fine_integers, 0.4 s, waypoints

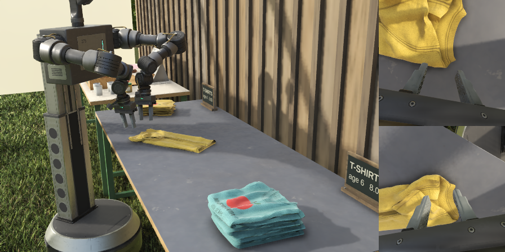R 360 -45 79, 9 13 -99, -99 9 -8, 44. L 366 96 80, 8 -14 -99, -99 7 -9, 53. Base. Camera 1566 -1663 673, -45 84 -29, 89 46 -3
35971,-4464,7925,-20176,21967,488,4378,36594,9566,8011,21025,-22708,2415,5321,0,0,0

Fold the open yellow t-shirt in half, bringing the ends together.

36235,-4549,1664,-20370,22131,114,4378,36518,9873,1679,21180,-22916,2118,5021,3,0,1
